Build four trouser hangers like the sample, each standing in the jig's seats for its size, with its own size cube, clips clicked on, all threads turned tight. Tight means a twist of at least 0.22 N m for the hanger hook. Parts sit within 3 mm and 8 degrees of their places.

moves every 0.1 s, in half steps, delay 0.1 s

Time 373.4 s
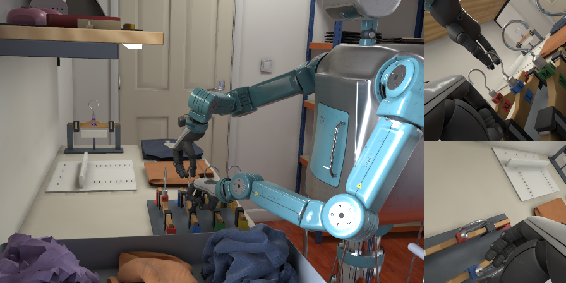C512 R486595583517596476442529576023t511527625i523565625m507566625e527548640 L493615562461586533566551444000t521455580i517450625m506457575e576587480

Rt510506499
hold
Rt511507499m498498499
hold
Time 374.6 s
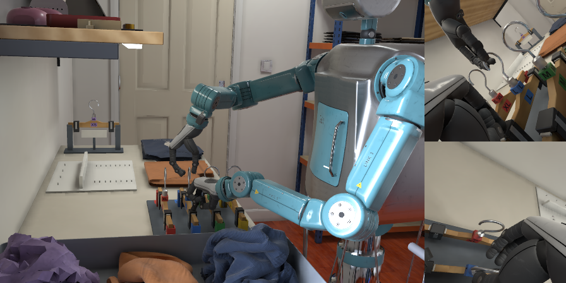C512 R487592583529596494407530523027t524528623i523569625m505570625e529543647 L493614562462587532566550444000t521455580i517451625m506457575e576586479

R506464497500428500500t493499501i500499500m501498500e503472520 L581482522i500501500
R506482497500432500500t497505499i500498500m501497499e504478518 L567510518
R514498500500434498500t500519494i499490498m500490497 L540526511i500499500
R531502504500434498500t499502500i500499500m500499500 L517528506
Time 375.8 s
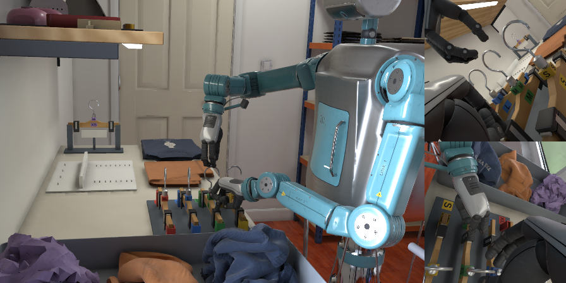C512 R505585587509595528466530411023t515528625i524566625m506566625e537535660 L510615566461586533566551445000t521455580i517451625m506457575e591591481

R498554502500472500500
R496546499500542498500e506512503
R494528497500592500500 Li501503499
R492512499500610500500 Li501504499
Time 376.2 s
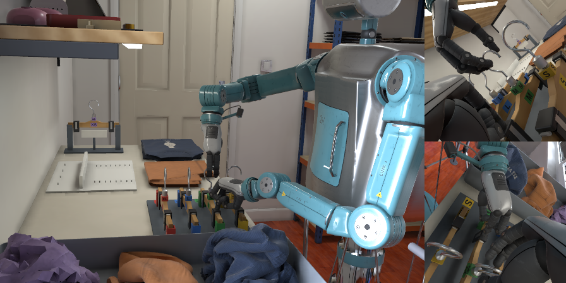C512 R506594587504595530485530406024t515527625i524566625m506566625e537538659 L510615566461586534566551445000t521455580i517450625m506457575e591591481

R492502501500614500500
R490500501500616500500
R490502503500616500500m500499500 Li500505498
R491500505500614502500
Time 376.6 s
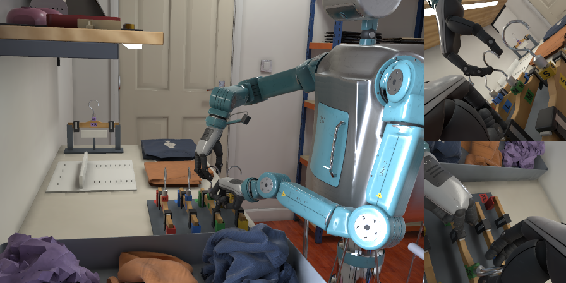C512 R505595586524595518422530445024t515527625i524566625m506567625e538541660 L510615565461586533566551445000t521455580i517451625m506457575e591591481

R493500505500614502500
R495500505500614500500e482522466
R497502506500614500500
R497502506500614500500e477512463
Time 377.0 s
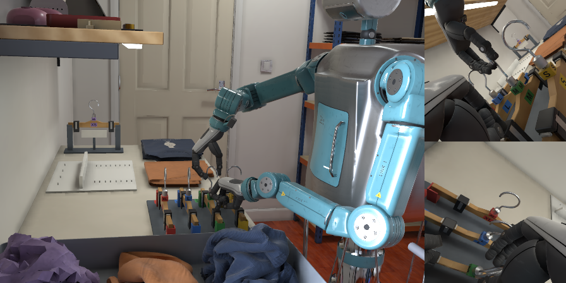C512 R504595586529595495407530519024t515527625i524566625m507567626e536546654 L510615566461586533566551445000t521456580i517452624m506457575e591591481

R499498504500564500500e476478483
R498494498502472500500
R499482494500404500500t501501499m500499499e506456533
R503464494500378498500e515458540
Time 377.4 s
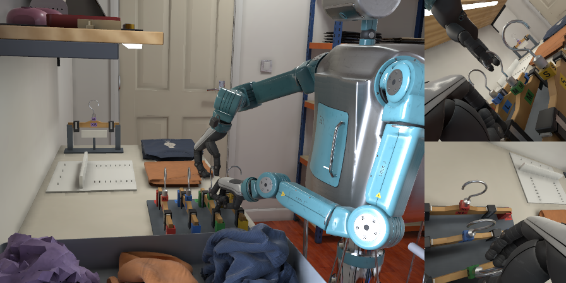C512 R504595587525596485420529553024t515527625i524566625m506567626e532544651 L510615566461586533566551445000t521456580i517452624m506457575e591591481

R503456496500376500500e519462538
R503460494498376500500t500499500m500501500
R505472495500376500500 Li500503499
R506486499500376500500
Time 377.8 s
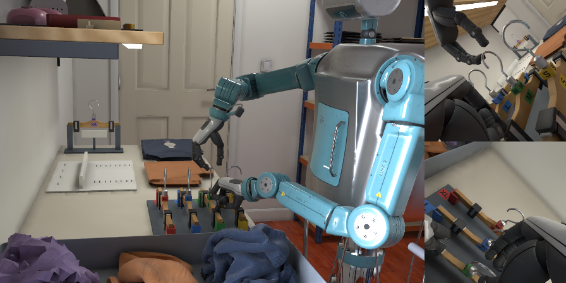C512 R505587586528595510409530472023t515528624i524566625m506566625e536536659 L510615566461586533566551445000t521456580i517452624m506457575e591591481

R506496501500376498500 Li500502499
R504500501500376498500 Li500502499
R504502503500374500500 Li500501499
R504502503498374500500
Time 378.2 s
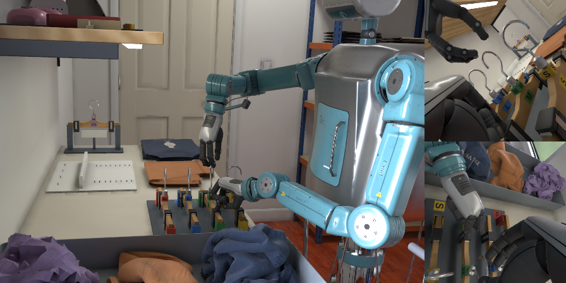C512 R506585587511595529464531412024t515527624i524566625m506567625e536534661 L510615566461586533566551445000t521456580i517452624m506457575e591591481

R503500506500376500500
R501500508500376500500e472496469
R501502508500374500500e472496467
R499506508500374500500e471496463
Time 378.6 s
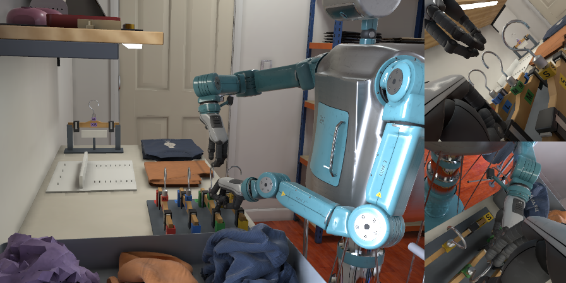C512 R506585588485595526546530416024t515527624i524566625m506567625e532534656 L510615566461586533566551445000t521456580i517452625m506457575e591591481

R497520506500376500500e473496463
R497540506500376500500e475502463 Li500500499
R497542504500402500500
R496524502502450500500
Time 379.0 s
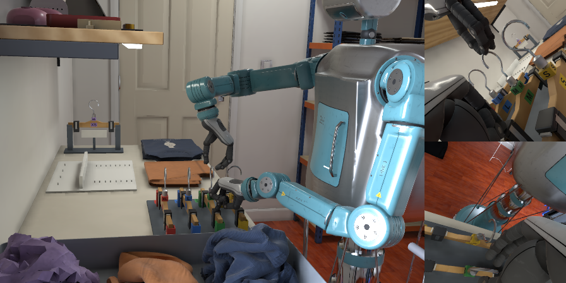C512 R505589588470595504594530484024t515527624i524566625m506567625e527533649 L510615566461586533566551445000t521456580i517452625m506457575e591591481

hold
hold
Li500499500
hold
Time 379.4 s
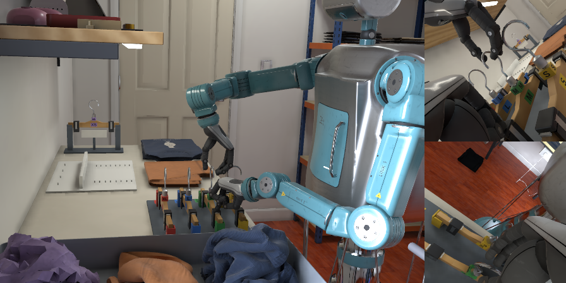C512 R505592589470595498595530505024t515527624i524566625m506567625e526534647 L510615566461586533566551445000t521456580i517452625m506457575e591592481

hold
R500500500 Li500498500
hold
Li499498500
Li499497500
hold
R498502500500508500500
R499512496500548500500 Li499497500
R499522494500592500500
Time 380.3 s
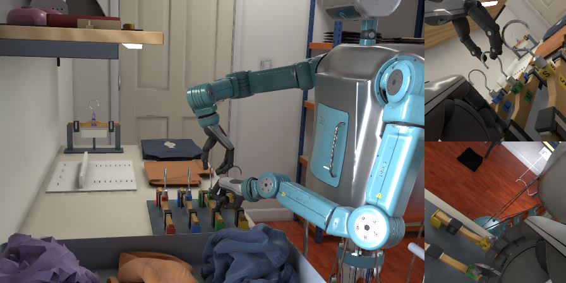C512 R505592588470595499595530504024t515527624i524566625m506567625e526534647 L510615566461586533566551445000t521456580i517451625m506457575e591592481

R499518494500616500500 Li499497501
R499508494500622500500 Li499496501
R499502494500624500500e527498537 Li499497500
R497500494498624500500 Li500499500
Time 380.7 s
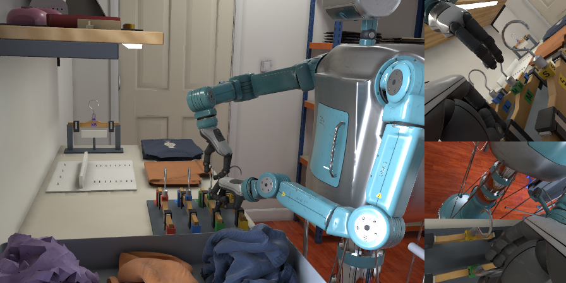C512 R505595588475595517578531446024t515527624i524566625m506567625e530537652 L510615566461586533566551445000t521456580i517450625m506457575e591592481

R495500495498624500500t501501500i500499500 Li500498500
R493500495498624500500t501506499i500497499m500497499 Li500499500
R493500495500624500500t502512497i499494498m500495498
R492500497498624500500t502514497i499494498m500494498 Li500498500
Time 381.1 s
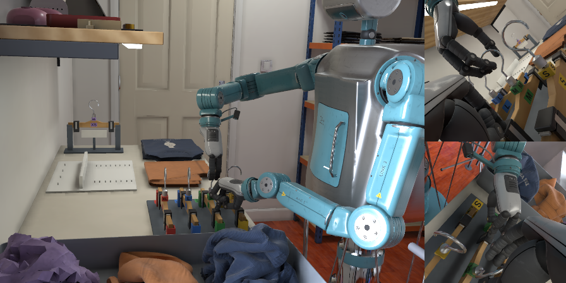C512 R505595587500595530497530405024t515527624i524565625m507567625e536537659 L510615566461586533566551444000t521455580i517450625m506457575e591591481

R492500499498626500500t501510498
R492502499498626500500t501504499i500499500m500499500e501512496
R492500499500624500500t500490502i501506502m500505502e490512483
R492502501500624500500t501488503m500505502e485518474 Li499497500
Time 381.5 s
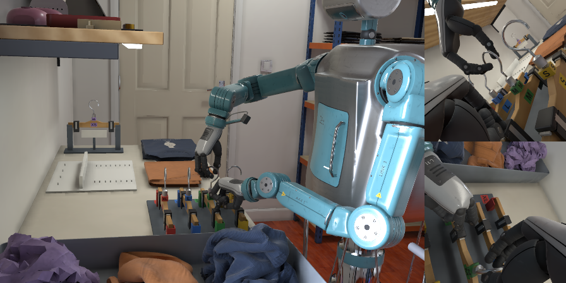C512 R505595587523596518423529443009t515536622i523560623m507562623e538539660 L510615566461586533566551444000t521455580i517450625m506457575e591591481

R492502503500626500500t501488502e482526466 Li499497500
R495502505500626500500t502493501m500502501e479530460 Li499497500
R497502506502624500500
R497500506502608500500e475512461
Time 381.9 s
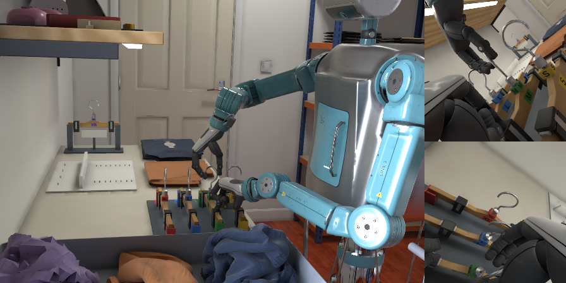C512 R504595586528596492407529523028t514523625i524566625m507566625e535543655 L510615566461586533566551445000t521455580i517450625m506457575e591591481

R498498502502526500500t502502500
R500490498502436498500t502503500e503466524 Li499497500
R501474496500388498500t501504500
R501458494500376500500t499504500 Li499497500
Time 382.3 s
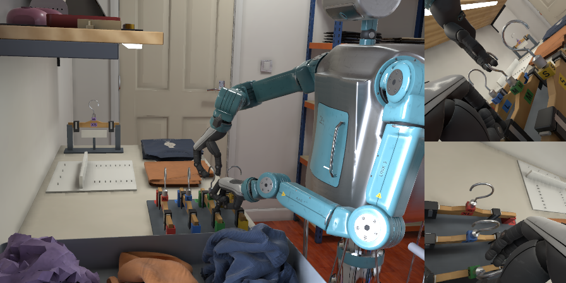C512 R504594586526596487415529543028t516523625i524566625m507567626e532542652 L510615566461586533566551444000t521455580i517450625m506457575e591591481

R503458496500376500500m500499500
R506464497500376500500 Li499496500
R506480499500376498500
R504494499500374498500 Li499496500
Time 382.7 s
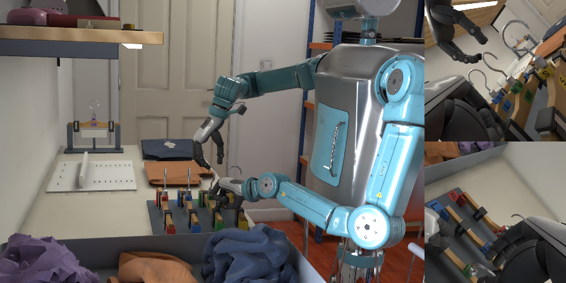C512 R505586586527596513413530462024t515527625i524566625m507566625e536535660 L510615566461586533566551444000t521455580i517450625m506457575e591591481

R504500501500374498500
R504500503498376500500
R504500503498376500500
R503502506500376500500
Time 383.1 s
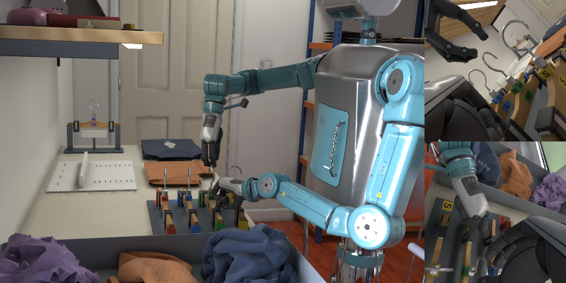C512 R506585587507595529475530408024t515527625i524566625m507566625e536533660 L510615566461586533566551444000t521455580i517450625m506457575e591591481

R501502506500374500500
R501502506500374500500
R501504508500376500500e471496463 Li499496500
R499510508500376500500e469486462 Li499496500
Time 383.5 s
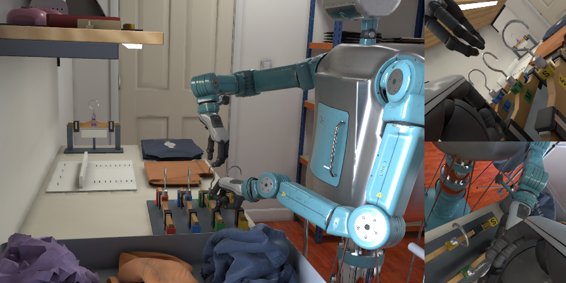C512 R505585588482595524557530423024t515527625i524566625m507566625e531534655 L510615566461586533566551444000t521455580i517450625m506457575e591591481

R495530509500376500500e473494463 Li499496500
R495548507500392500500 Li499496500
R496546501500474500500
R499534496500564500500
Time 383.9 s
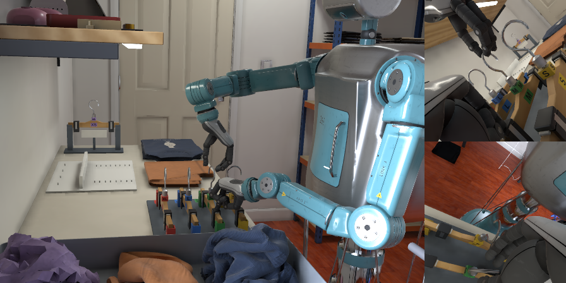C512 R505591588471596502595530492024t515527625i524566625m507566625e526534648 L510615565461586533566551444000t521455580i517449625m506457575e591591481

R501520496500614502500
R501508494500624500500
R497502492500624500500
R495500493500624500500t501501499
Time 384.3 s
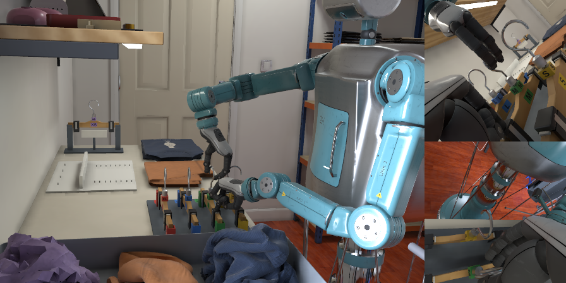C512 R505595588477595520572530438024t515527625i524566625m507566625e530537652 L510615566461586533566551444000t521455580i517449625m506457575e591591481

R495500495500624500500 Li499497500
R494500497498626500500
R494502497498626500500
R492502497500624500500m499500499
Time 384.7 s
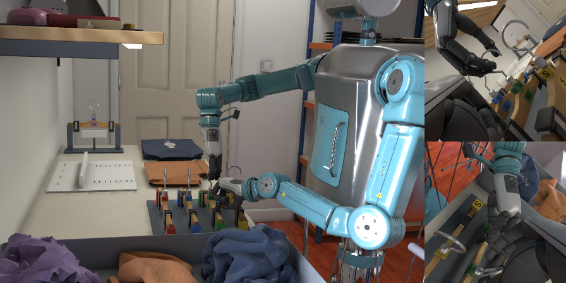C512 R505595587500595530497530405024t515527624i524566625m507567626e536538659 L510615566461586533566551444000t521455580i517449625m506457575e591591481

R492502499500624500500
R492500499500624500500
R492500501498626500500
R492502503498626500500m500499500e487518477
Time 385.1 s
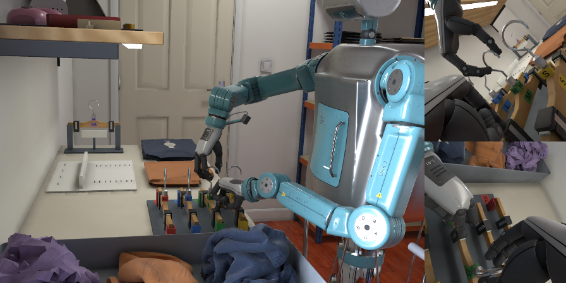C512 R505595586523595519424530442024t515527624i524566625m506567625e538540660 L510615566461586533566551444000t521455580i517450625m506457575e591591481

R493502505500626500500e480512470
R493500507502624500500m500499500e475516463
R495500507502624500500e476524457
R499502506500608500500e477512463
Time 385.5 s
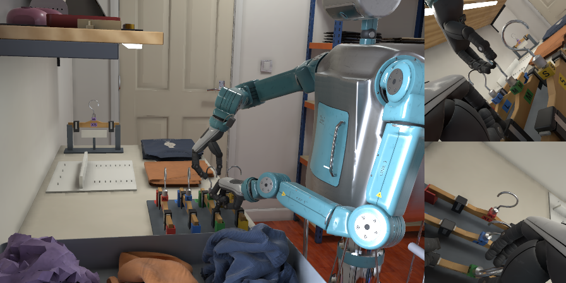C512 R504595586529596493407530523024t515527624i524566625m506567625e535544654 L510615566461586533566551444000t521455580i517450625m506457575e591591481

R498498500500526500500m500499500
R499490496502436500500t502501500e503468522
R501474494502388500500t501500500
R503460494500376498500
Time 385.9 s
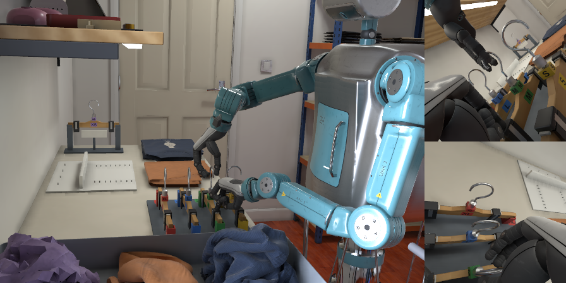C512 R504594586526596487415529543023t515527624i524566625m506566625e533543652 L510615566461586533566551444000t521455580i517450625m506457575e591591481

R503458496500376498500t499500500
R504464498498376498500
R506480497498376498500
R504492499500376500500
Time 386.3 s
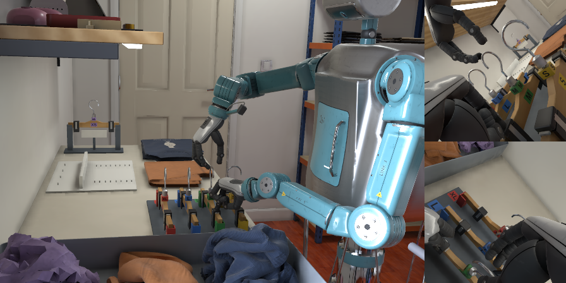C512 R505586586527595513413530461023t515527624i524566625m506566625e536535659 L510615566461586533566551444000t521455580i517449625m506457575e591591481

R504500501500376500500
R504500503500374500500
R504500503498374500500
R503500506500376500500
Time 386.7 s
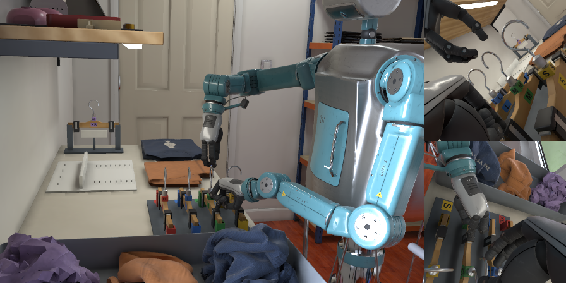C512 R506585587507595529475530408023t515528624i524566625m506566625e536533660 L510615566461586533566551444000t521455580i517449625m506457575e591591481

R503502508500376500500
R501502508500374500500
R499504506500374500500e469496464
R497510506500376500500e469488462
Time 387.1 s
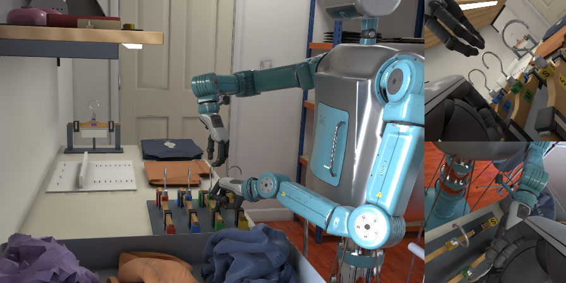C512 R505585588482595524556530423023t515528624i524566625m506566625e531534655 L510615566461586533566551444000t521455580i517449625m506457575e591591481

R495530509502376500500e473496463
R495546509502384500500e482508468
R497536504500426500500
R498514500500470500500
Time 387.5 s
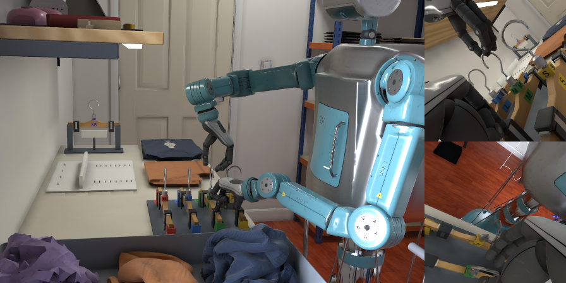C512 R505589588471595505594530485023t515528624i524566625m506566625e526534647 L510615566461586533566551445000t521455580i517449625m506457575e591591481

hold
Li500497500
hold
R498504500500514500500
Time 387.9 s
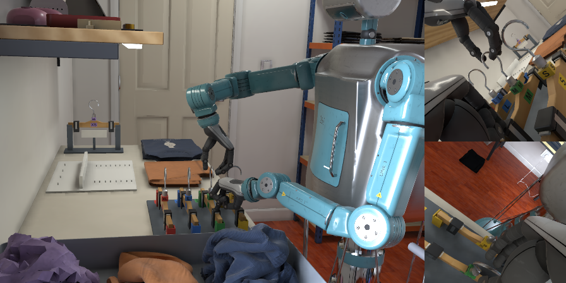C512 R505592588470595498595530507023t515528624i524566625m506566625e526534646 L510615566461586533566551444000t521455580i517449625m506457575e591591481

R498510500500538500500
R500514498500556500500 Li499497500
R500514498500562500500 Li499497500
R500512498498576500500 Li499497500
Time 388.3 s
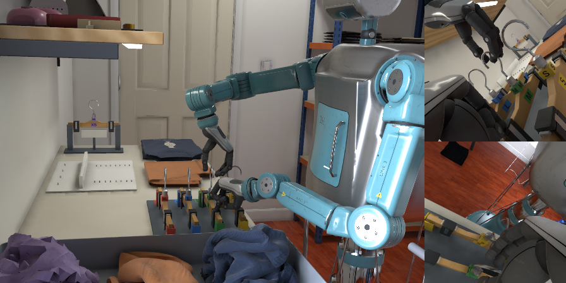C512 R505594588471595505594530485023t515528624i524566625m506566625e527536648 L510615566461586533566551445000t521455580i517449625m506457575e591591481

R499506496498600500500
R499502494500616500500e525498535
R497500492500622500500
R495500493500624500500
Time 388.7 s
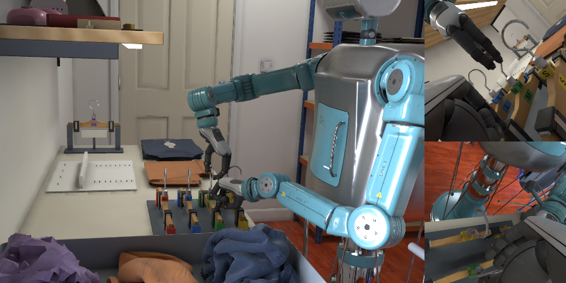C512 R505595588480595522564530429023t515527624i524566625m506566625e531537653 L510615566461586533566551444000t521455580i517449625m506457575e591591481

R495502495498624500500
R494500497498624500500
R492500497500624500500m500501500
R492502497500626500500t501500500
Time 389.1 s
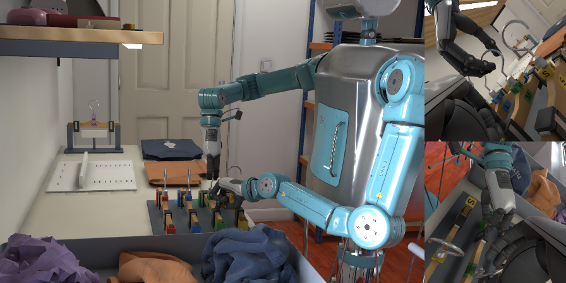C512 R505595587504595530486530406024t514527624i524566625m506566625e536537659 L510615566461586533566551444000t521455580i517449625m506457575e591591481

R492502499498626500500t501500501e504506501
R492500501498626500500t502500501
R492500503500624500500
R492502503500624500500t502501500m500499500
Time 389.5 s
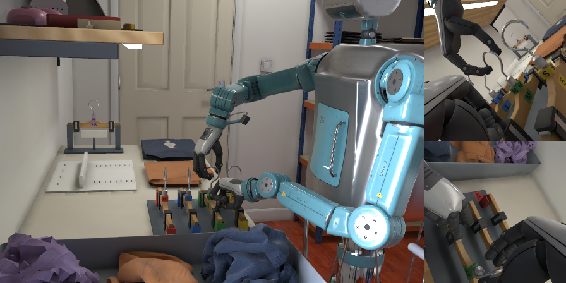C512 R505595586525595515417530452025t514527625i524566625m506567625e537539660 L510615566461586533566551444000t521455580i517449625m506457575e591591481

R493502505500626500500
R495502507500626500500e479526460
R495500507500624500500e476520457
R497498504t501501499e481496476
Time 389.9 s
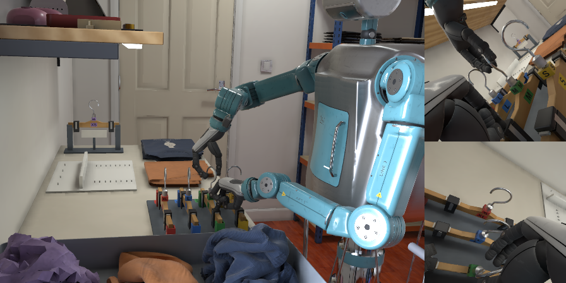C512 R504595586528595489411530534024t515527625i524566625m506567625e534544653 L510615566461586533566551444000t521455580i517449625m506457575e591591481

R500496498502478500500m500499500e495476509 Li500498500
R499482494500406500500
R501466494500378500500
R503456496500374500500
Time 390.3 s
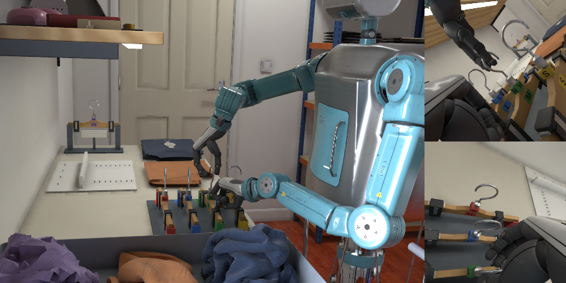C512 R504594586526596487415529544023t516528624i524566625m506566625e533541653 L510615566461586533566551444000t521455580i517449625m506457575e591591481

R503460496500374500500t499499500
R504472498500376498500m500501500
R506488499500376498500
R506496499500376500500
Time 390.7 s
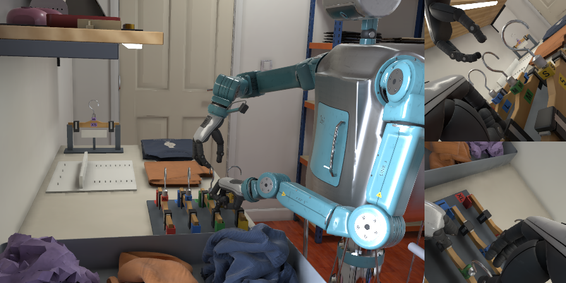C512 R505586586525595516417530452023t515527624i524566625m506566625e536534660 L510615566461586533566551445000t521455580i517450625m506457575e591591481

R504500501498376500500
R504502503500376500500
R503502506500376500500
R503500506500374500500
